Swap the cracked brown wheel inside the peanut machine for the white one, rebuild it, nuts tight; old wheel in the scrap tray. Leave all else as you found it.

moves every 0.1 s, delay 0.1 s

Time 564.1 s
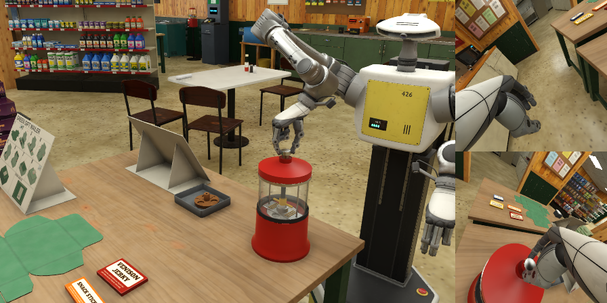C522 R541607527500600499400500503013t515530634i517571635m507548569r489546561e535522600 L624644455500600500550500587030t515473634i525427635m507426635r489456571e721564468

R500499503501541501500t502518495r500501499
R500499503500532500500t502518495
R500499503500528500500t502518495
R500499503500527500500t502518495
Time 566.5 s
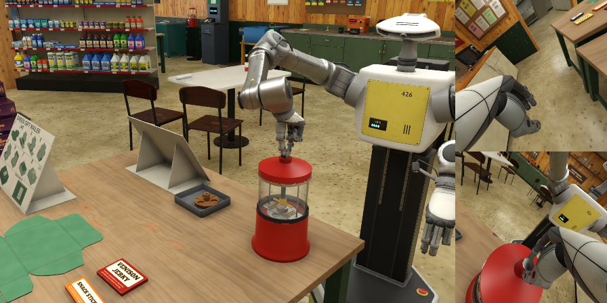C522 R541607527500600501560499580014t515529634i517570635m507548568r489546560e533539586 L624644455500600500550500587030t515473634i525427635m507426635r489456571e722564468

R499500503499507500500
R499500503499517501500
R498500503500525501500
R498500503500528500500
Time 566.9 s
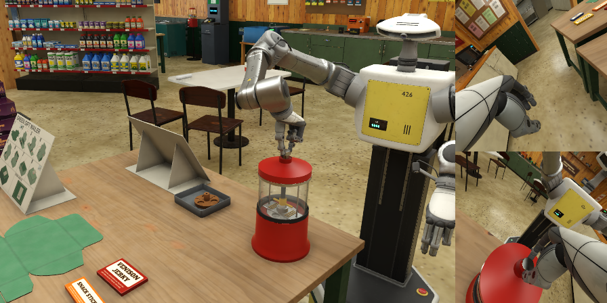C522 R542607527499600501571500570014t515529634i517570635m507548568r489546560e532539587 L624644455500600500550500587030t515473634i525427635m507426635r489456571e722564468

R498500504499522499500
hold
R500500502499503500500
R500500502
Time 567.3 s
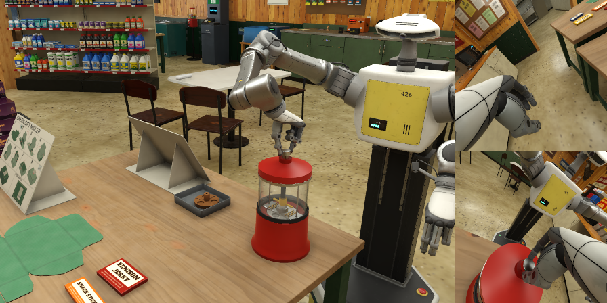C522 R541607527500600501586499551014t515529634i518570635m507548568r489546560e528539593 L624644455500600500550500587030t515473634i525427635m507426635r489456571e722564468

Rt503519495i501487496
Rt501509498i500493498
Rt500499500i500500501
Ri500501500
hold
Rt500500499i500501500
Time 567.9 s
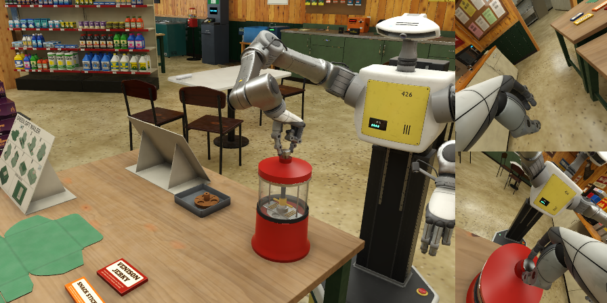C522 R541607527500600501586500551017t515527634i517572635m507548568r489546560e528539593 L624644455500600500550500587030t515473634i525427635m507426635r489456571e722564468

Rt500499500i500501500
Rt499495500i500505500m500500501r500499501
Rt499492500i500509500m500499506r500498505
Rt498490500i499512500m500498508r500499506
Rt499493500m500498508r500499506
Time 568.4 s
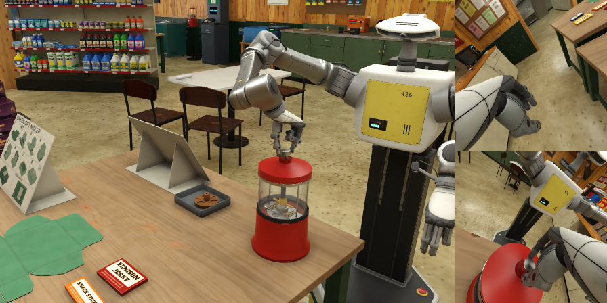C522 R541607527500600500586500551026t514521634i517579635m507548572r489545563e528539593 L624644455500600500550500587030t515473634i525427635m507426635r489456571e722564468

Rm500500506r500499506
Rt500499500
Rm500501502r500499503
Rm500500501
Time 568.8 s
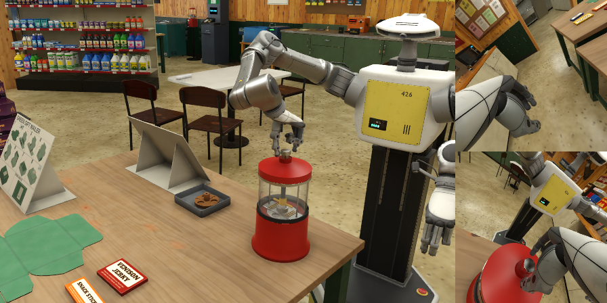C522 R541607527500600500586500551034t513516634i516585635m507547579r489544570e528539593 L624644455500600500550500587030t515473634i525427635m507426635r489456571e722564468

R500495502r500500501
R500487502m500500501
R501480501
R501477501
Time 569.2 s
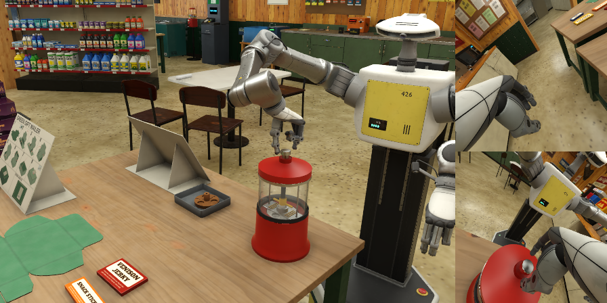C522 R541603527500600500586500551034t513516634i516585635m507547580r489544571e529538594 L624644455500600500550500587030t515473634i525427635m507426635r489456571e722564468

R500483501500487500500
R500491502500468500500e515497476
R501498501501454500500
R502499500501449501500
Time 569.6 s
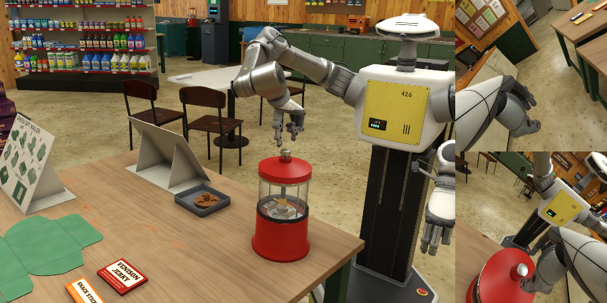C522 R541598528500600500562500579034t513516634i516585635m507547580r489544571e533535588 L624644455500600500550500587030t515473634i525427635m507426635r489456571e722564468

R501500501501447501500e519491479
R501499502500448501500e522479486
R497499509501457501500
R491498519501472501500
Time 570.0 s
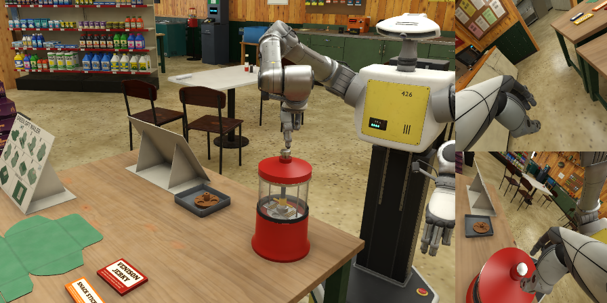C522 R541598528500600500497500600034t513516634i516585635m507547580r489544571e540528584 L624644455500600500550500587030t515473634i525427635m507426635r489456571e722564468

R485500529500481500500
R480500535500483500500e489488531
R480500539500481500500
R481499539500481501500
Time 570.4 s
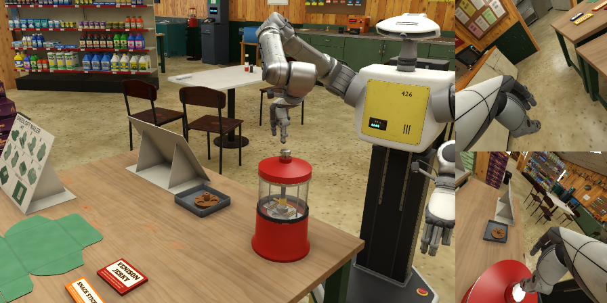C522 R534599541500600500470500595034t513516634i516585635m507547580r489544571e536523597 L624644455500600500550500587030t515473634i525427635m507426635r489456571e722564468

R481499538501481500500
R480499538501481500500
R480499538501482500500
R480499539500482501500e493496543
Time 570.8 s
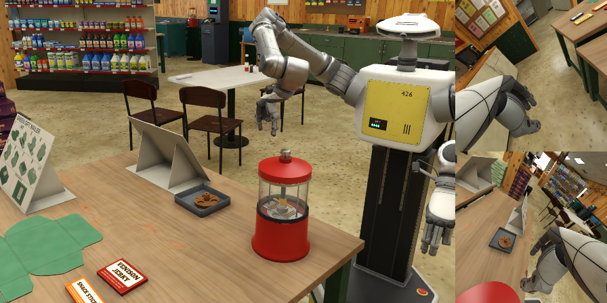C522 R526599556500600499445500584034t513516634i516585635m507547580r489544571e530521615 L624644455500600500550500587030t515473634i525427635m507426635r489456571e722564468

R480500539500481501500
R480499538500481500500
R480499538501481500500
R480499538501482500500
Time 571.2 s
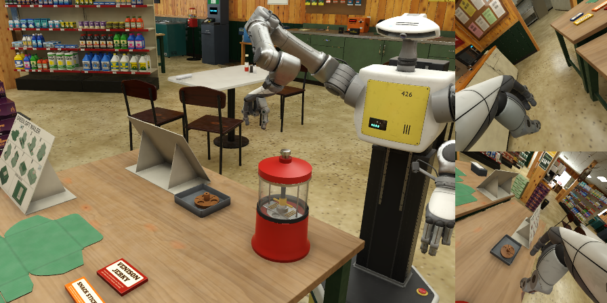C522 R518599570500600499427501568034t513516634i516585635m507547580r489544571e528521631 L624644455500600500550500587030t515473634i525427635m507426635r489456571e722564468

R481500538501482501500
R481500538500482501500
R481499538500481500500
R481499538500481500500
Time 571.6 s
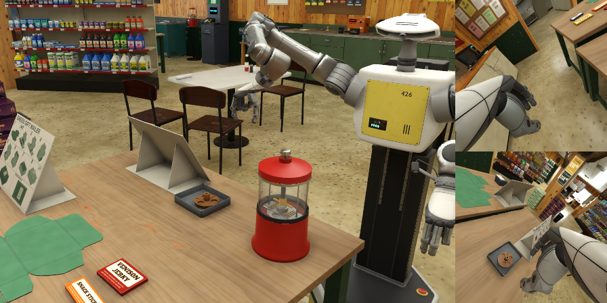C522 R509599587500600499410500543034t513516634i516585635m507547580r489544571e528529661 L624644455500600500550500587030t515473634i525427635m507426635r489456571e722564468

R481499538500481501500
R480500538500482501500
R481500538500482500500
R481500537500482500500
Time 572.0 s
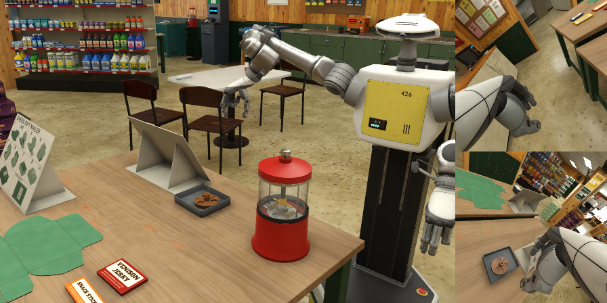C522 R501599602500600499402501518034t513516634i516585635m507547580r489544571e533543685 L624644455500600500550500587030t515473634i525427635m507426635r489456571e722564468

R484499532500484501500
R488499524500488501500
R494499514501493501500
R498499506
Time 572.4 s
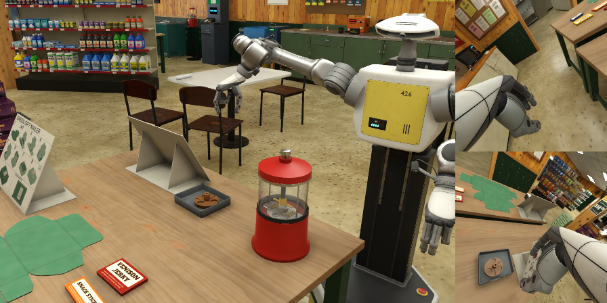C522 R495599613500600499400500500034t513516634i516585635m507547580r489544571e540555698 L624644455500600500550500587030t515473634i525427635m507426635r489456571e721564468

R501499501500499500500
hold
hold
hold
hold
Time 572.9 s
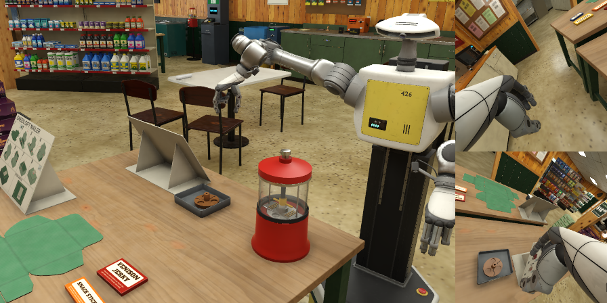C522 R495599613500600499400500499034t513516634i516585635m507547580r489544571e540555699 L624644455500600500550500587030t515473634i525427635m507426635r489456571e721564468

hold
R502499499
hold
R502499500
hold
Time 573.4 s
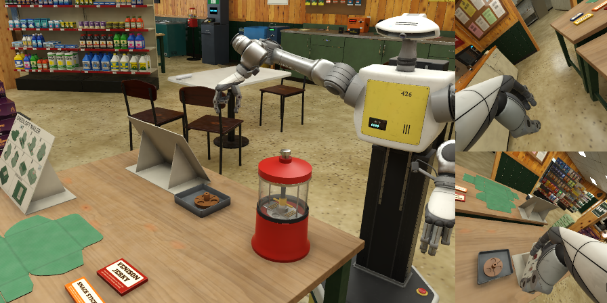C522 R495599613500600500400500499034t513516634i516585635m507547580r489544571e540555699 L624644455500600500550500587030t515473634i525427635m507426635r489456571e721564468

hold
hold
hold
hold
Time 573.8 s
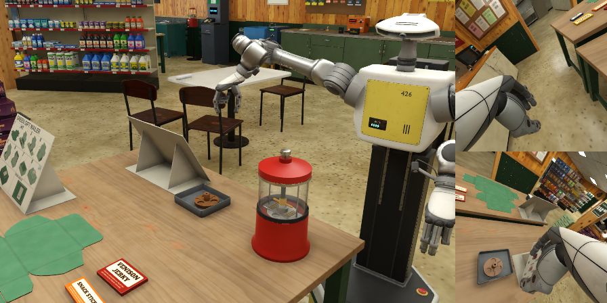C522 R495599613500600499400500499034t513516634i516585635m507547580r489544571e540555699 L624644455500600500550500587030t515473634i525427635m507426635r489456571e721564468

hold
hold
hold
hold
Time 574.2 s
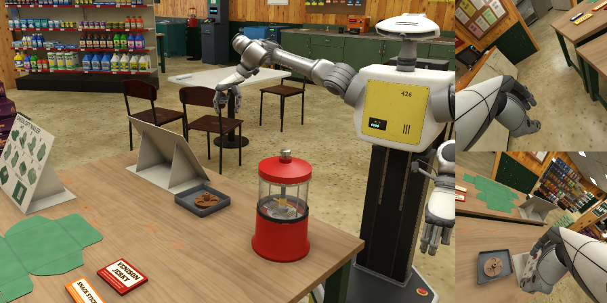C522 R495599613500600499400500499034t513516634i516585635m507547580r489544571e540555699 L624644455500600500550500587030t515473634i525427635m507426635r489456571e721564468

done
